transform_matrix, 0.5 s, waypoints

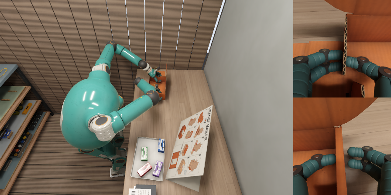R 487 139 29, 71 -26 -65, -33 -94 2, 18, tips 0 -18 129, 12 17 130, -12 17 130. L 543 354 14, 67 -23 -70, -34 -94 -2, 0, tips 0 11 129, 12 -6 130, -12 -6 130. Base. Camera 203 -694 1030, 12 65 -75, 98 -20 -1
right matrix: 0.616 -0.333 0.714 0.487 -0.204 -0.943 -0.264 0.139 0.761 0.017 -0.648 0.029; gripper: 0.018; thumb: 0.000 -0.018 0.129; index: 0.012 0.017 0.130; middle: -0.012 0.017 0.130
left matrix: 0.654 -0.343 0.675 0.543 -0.255 -0.939 -0.230 0.354 0.713 -0.021 -0.701 0.014; gripper: 0.000; thumb: 0.000 0.011 0.129; index: 0.012 -0.006 0.130; middle: -0.012 -0.006 0.130
base: 0.000 0.000 0.000

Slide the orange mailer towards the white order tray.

right matrix: 0.612 -0.330 0.718 0.487 -0.201 -0.944 -0.262 0.139 0.765 0.016 -0.644 0.028; gripper: 0.004; thumb: 0.000 -0.014 0.130; index: 0.012 0.008 0.131; middle: -0.012 0.007 0.131
left matrix: 0.654 -0.341 0.676 0.544 -0.254 -0.940 -0.230 0.354 0.713 -0.021 -0.701 0.011; gripper: 0.041; thumb: 0.000 0.031 0.130; index: 0.012 -0.027 0.130; middle: -0.012 -0.030 0.130
